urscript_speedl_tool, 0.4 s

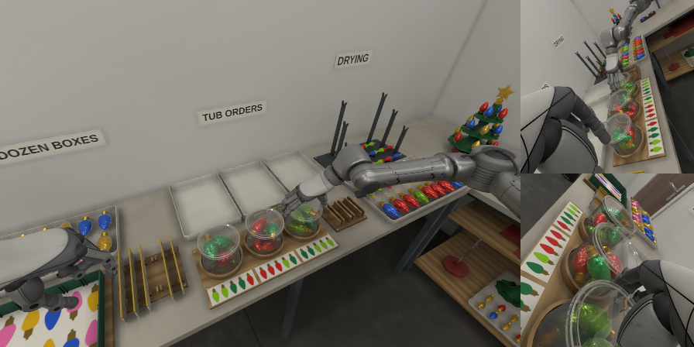R 162 591 554, -4 98 18, -98 -1 -20, 104, tips 8 -13 131, 26 124 129, 6 119 132, -12 117 131. L -259 374 184, 11 99 13, -65 17 -74, 28, tips 14 -21 134, 17 -81 136, 7 -47 80, -11 -44 71. Base. Camera 685, 1 62 78, 100 -2 0

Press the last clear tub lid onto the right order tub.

speedl(in_tool([-0.002, 0.002, -0.006, 0.00, 0.00, 0.00]), a=5) # right
rq_move(1) # right
set_thumb([0.000, -0.009, -0.003]) # right
set_index([0.000, 0.007, -0.008]) # right
set_middle([0.000, 0.008, -0.003]) # right
set_ring([-0.001, 0.007, -0.006]) # right
speedl(in_tool([0.000, 0.000, 0.000, 0.00, 0.00, 0.00]), a=5) # left
rq_move(187) # left
set_thumb([0.000, 0.000, 0.000]) # left
set_index([0.000, 0.000, 0.000]) # left
set_middle([0.000, 0.000, 0.000]) # left
set_ring([0.000, 0.000, 0.000]) # left
set_base([0.000, 0.000, 0.000])
